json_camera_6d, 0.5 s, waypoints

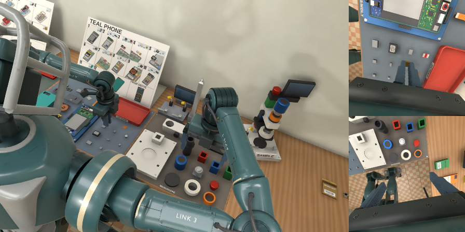R 83 107 790, -14 69 71, 91 38 -19, 110. L -274 24 1110, -13 70 70, 40 -61 68, 9. Base. Camera 1675, 14 -69 -71
{"right": {"position": [0.083, 0.107, 0.790], "rotation": [0.399, -0.616, 0.679, 0.906, 0.377, -0.191], "gripper": 0.110}, "left": {"position": [-0.274, 0.024, 1.110], "rotation": [-0.907, -0.372, 0.198, 0.400, -0.613, 0.682], "gripper": 0.009}, "base": [0.000, 0.000, 0.000]}

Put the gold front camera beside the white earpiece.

{"right": {"position": [0.083, 0.107, 0.790], "rotation": [0.400, -0.616, 0.679, 0.906, 0.377, -0.192], "gripper": 0.110}, "left": {"position": [-0.331, -0.031, 1.154], "rotation": [-0.906, -0.379, 0.190, 0.401, -0.617, 0.677], "gripper": 0.006}, "base": [0.000, 0.000, 0.000]}
